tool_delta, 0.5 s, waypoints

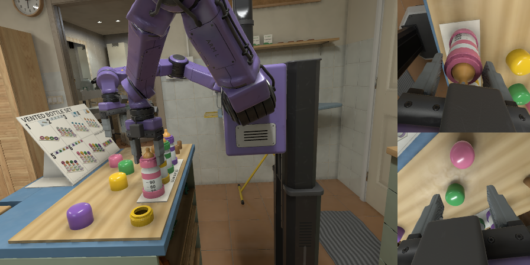R -348 183 897, 0 100 0, 49 0 87, 72. L -165 220 634, 0 100 0, -93 0 36, 66. Base. Camera 344, -2 23 97, 100 8 0

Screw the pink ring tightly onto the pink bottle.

R500500500 L500500500500500501450 B500500500
